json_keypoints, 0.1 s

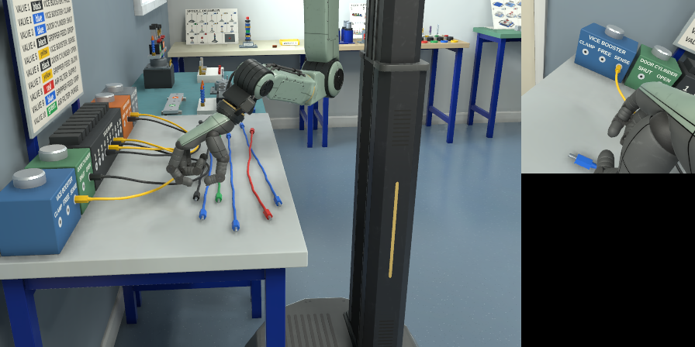R 370 317 913, 1 25 -97, 100 -4 0, 11, tips 22 35 128, 23 78 130, 8 52 89, -14 48 80. Base. Camera 275 1443 1357, -3 -94 -35, -100 4 -1
{"arm": {"points": [368.9, 287.1, 1029.0, 354.4, 317.9, 912.9, 385.4, 316.7, 912.9], "thumb": [22.3, 34.9, 128.4], "index": [23.3, 77.8, 130.5], "middle": [8.3, 52.4, 89.0], "ring": [-13.6, 48.2, 79.5]}, "base": [0.0, 0.0, 0.000]}

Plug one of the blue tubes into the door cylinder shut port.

{"arm": {"points": [364.1, 285.2, 1010.7, 348.1, 316.4, 894.9, 379.3, 316.6, 894.8], "thumb": [22.3, 34.7, 128.5], "index": [22.9, 77.8, 130.4], "middle": [8.2, 52.4, 89.1], "ring": [-13.6, 48.4, 79.1]}}
